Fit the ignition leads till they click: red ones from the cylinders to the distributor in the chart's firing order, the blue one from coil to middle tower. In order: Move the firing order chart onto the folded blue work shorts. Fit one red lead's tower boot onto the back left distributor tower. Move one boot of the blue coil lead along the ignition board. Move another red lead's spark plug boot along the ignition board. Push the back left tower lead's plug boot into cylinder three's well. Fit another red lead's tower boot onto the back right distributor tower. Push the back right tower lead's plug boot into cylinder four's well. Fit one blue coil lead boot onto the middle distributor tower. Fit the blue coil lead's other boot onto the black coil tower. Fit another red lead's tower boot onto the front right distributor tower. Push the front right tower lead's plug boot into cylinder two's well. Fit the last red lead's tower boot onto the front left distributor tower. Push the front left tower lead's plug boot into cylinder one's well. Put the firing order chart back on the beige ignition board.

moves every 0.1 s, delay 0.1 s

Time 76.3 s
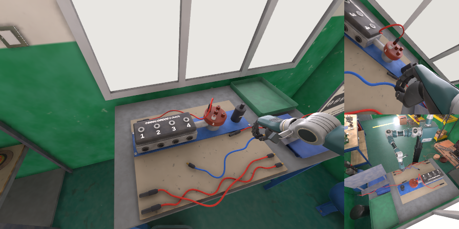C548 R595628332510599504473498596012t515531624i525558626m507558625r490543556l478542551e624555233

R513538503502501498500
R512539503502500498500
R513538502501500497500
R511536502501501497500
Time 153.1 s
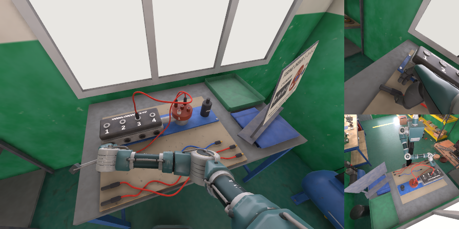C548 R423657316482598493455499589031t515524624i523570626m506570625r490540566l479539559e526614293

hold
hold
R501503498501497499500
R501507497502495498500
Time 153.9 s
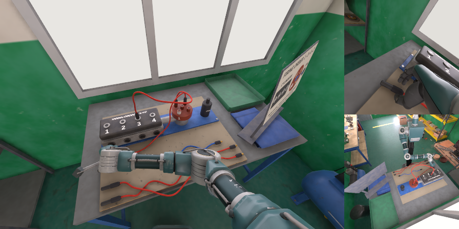C548 R424661316486599494448498586031t515524624i523570626m506570625r490540566l479539559e527614293

R500508499
R500502499501500499500
hold
hold
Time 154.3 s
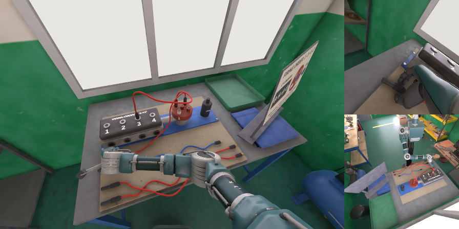C548 R424665316486599494448498585031t515524624i523570626m506570625r490540566l479539559e527615292

Rt500503500i500497500m500498501
Rt500505500i500494500m500496501
Rt500505500m500495500
Rt500505500i500494500m500494500
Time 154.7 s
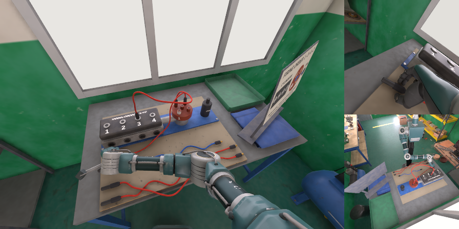C548 R424665316487599494448498585026t515526625i523567626m506568626r490540566l479539559e527615292

Rt500504500i500494500m500494500
Rt500504500i500494500m500494500
Rt500500499i500499500m500494500
Rt500503499i500497499m500498499
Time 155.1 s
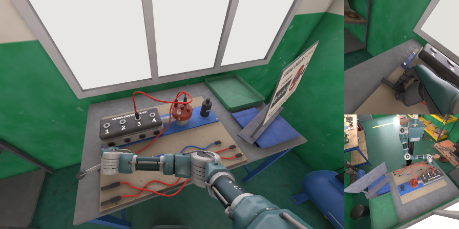C548 R424665316487599494448498585016t515530625i524561626m506561626r490540566l479539559e527615292

R500501499t501513496i499493497m500495497r500500498l500500499
Rt502524492i498488496m499492495r500500497l500500497
Rt503529489i498486495m499488494r500500497
Rr500500497l501500497
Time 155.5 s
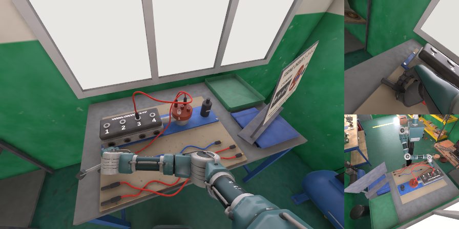C548 R424665316487599494448498585013t515531624i524560626m506560625r490540564l479539557e527615292

Ri497486495r500500497
R499500499r500500497l501501498
Rr500500497l500500498
hold
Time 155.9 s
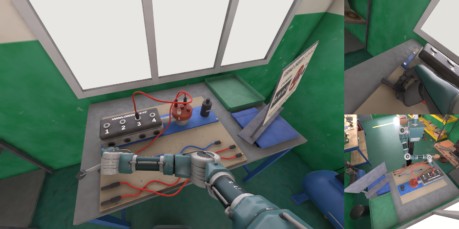C548 R424665316487599494448498585013t515532624i523560626m506560625r490540561l479540555e527615292

Rr500501497l500500498
R500499499
R500498499
R500496499r499501499l500501499
